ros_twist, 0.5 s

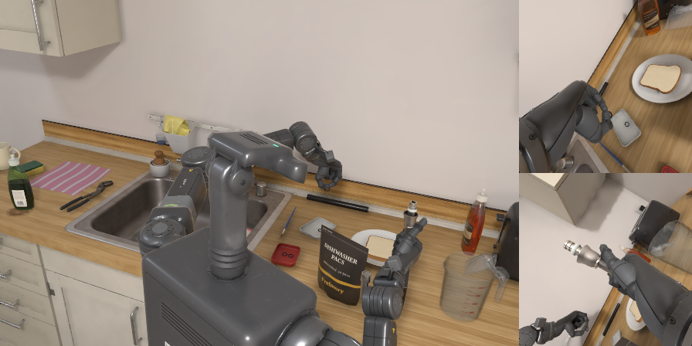R 518 -40 243, 55 80 26, 81 -58 7, 0, tips 64 97 78, 23 43 57, 5 43 52, -12 41 46, -28 38 49. L 652 258 180, 2 0 -100, -98 19 -2, 0, tips 19 -40 105, 19 -53 107, 7 -44 64, -10 -43 57, -21 -42 52. Base. Camera -418 -475 865, 64 62 -45, 70 -71 2

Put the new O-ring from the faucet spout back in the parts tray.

right_twist: {linear: {x: 0.000, y: 0.000, z: 0.000}, angular: {x: 0.00, y: 0.00, z: 0.00}}
right_gripper: {position: 0.000}
right_thumb: {thumb_x: 0.000, thumb_y: 0.000, thumb_z: 0.000}
right_index: {index_x: 0.000, index_y: 0.000, index_z: 0.000}
right_middle: {middle_x: 0.000, middle_y: 0.000, middle_z: 0.000}
right_ring: {ring_x: 0.000, ring_y: 0.000, ring_z: 0.000}
right_little: {little_x: 0.000, little_y: 0.000, little_z: 0.000}
left_twist: {linear: {x: 0.046, y: 0.105, z: -0.163}, angular: {x: 0.00, y: 0.02, z: 0.26}}
left_gripper: {position: 0.000}
left_thumb: {thumb_x: 0.000, thumb_y: 0.000, thumb_z: 0.000}
left_index: {index_x: 0.000, index_y: 0.000, index_z: 0.000}
left_middle: {middle_x: 0.000, middle_y: 0.000, middle_z: 0.000}
left_ring: {ring_x: 0.000, ring_y: 0.000, ring_z: 0.000}
left_little: {little_x: 0.000, little_y: 0.000, little_z: 0.000}
cmd_vel: {linear: {x: 0.000, y: 0.000}, angular: {z: 0.000}}
